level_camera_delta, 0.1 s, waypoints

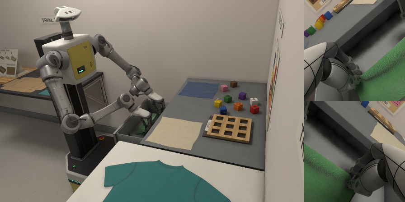R -113 818 1198, 8 100 -3, 95 -9 -31, 1, tips 16 38 134, 25 55 136, 5 55 137, -11 51 131. L -38 819 1369, 7 100 -5, -86 9 51, 0, tips 18 -46 133, 26 -60 137, 6 -61 135, -11 -52 131. Base. Camera 1528, -5 47 88, 99 11 0

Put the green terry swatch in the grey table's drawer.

R512513496499500498499t505538481i495479489m500486492r500501500 L512513494499500498500t504468483i493526488m500509495r500500500 B500500500
